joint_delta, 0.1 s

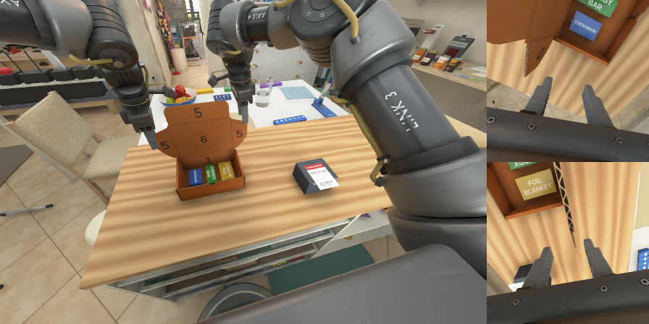R joints 123 -3 -138 58 -70 49 -126, 649 -148 236, 4 -9 -99, 100 1 4, 47. L joints 129 9 -129 85 -64 37 -96, 586 157 230, 6 6 -100, -98 -21 -7, 46. Torso joints 689. Base. Head -14 46. Camera 128 -19 546, 67 -17 -72, -24 -97 0

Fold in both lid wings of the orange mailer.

R497497495492502504497500 L471433426333485581286500 B500500500 E501500
